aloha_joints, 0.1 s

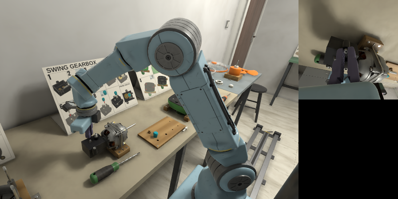R joints -47 28 -28 102 -2 64 142, 495 222 89, -1 0 -100, 56 -83 0, 8. Torso joints 365. Base. Camera 16 458 509, 57 -67 -47, -73 -68 7
[-0.820, 0.481, -0.481, 1.780, -0.033, 1.115, 2.472, 0.11, 0.365, 0.000, 0.000, 0.000]

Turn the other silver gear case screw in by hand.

[-0.900, 0.499, -0.596, 1.788, 0.034, 1.118, 2.810, 0.00, 0.365, 0.000, 0.000, 0.000]
